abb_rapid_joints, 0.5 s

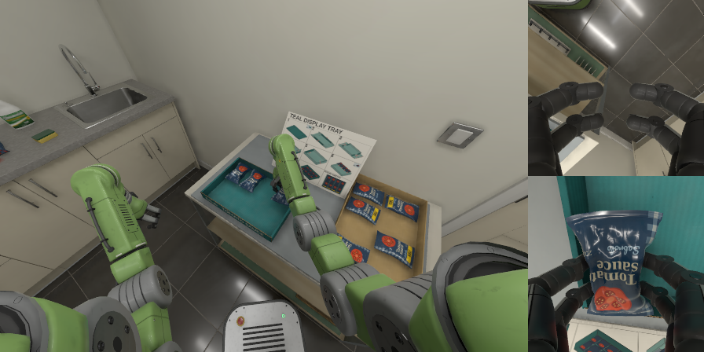R joints -9 20 40 48 108 153 71, 570 -150 78, -11 -14 -98, 62 76 -18, 46, tips 18 -31 147, 18 31 147, -18 32 147, -18 -31 147. L joints 29 -16 78 57 105 165 -14, 435 395 134, 0 0 -100, 0 100 0, 24, tips 19 20 131, 18 -20 131, -18 -20 131, -18 19 130. Torso joints 747. Base. Camera 112 -6 740, 64 -6 -76, -9 -100 0
T_ROB_R: MoveAbsJ [-8.9,19.7,40.0,47.6,108.5,152.8,71.2], vmax, fine, tool0;
T_ROB_R: g_MoveTo 46.1;
T_ROB_R: Set_thumb [18.5,-31.4,147.4];
T_ROB_R: Set_index [18.4,30.7,147.1];
T_ROB_R: Set_middle [-18.4,31.7,147.3];
T_ROB_R: Set_ring [-18.4,-30.9,147.2];
T_ROB_L: MoveAbsJ [29.1,-16.4,78.0,56.7,105.0,164.8,-14.0], vmax, fine, tool0;
T_ROB_L: g_MoveTo 23.8;
T_ROB_L: Set_thumb [18.6,19.9,130.7];
T_ROB_L: Set_index [18.4,-19.8,130.6];
T_ROB_L: Set_middle [-18.4,-19.9,130.7];
T_ROB_L: Set_ring [-18.4,19.3,130.1];
Set_torso [747.5];
Set_base [0.0,0.0,0.0];

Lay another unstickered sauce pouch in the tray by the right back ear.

T_ROB_R: MoveAbsJ [-9.1,21.0,35.7,49.3,111.0,149.9,74.1], vmax, fine, tool0;
T_ROB_R: g_MoveTo 30.6;
T_ROB_R: Set_thumb [18.5,-27.8,146.8];
T_ROB_R: Set_index [18.4,24.8,146.8];
T_ROB_R: Set_middle [-18.4,25.4,146.6];
T_ROB_R: Set_ring [-18.4,-26.4,146.3];
T_ROB_L: g_MoveTo 23.9;
T_ROB_L: Set_index [18.4,-20.1,130.8];
T_ROB_L: Set_middle [-18.4,-19.8,130.7];
T_ROB_L: Set_ring [-18.4,19.5,130.8];
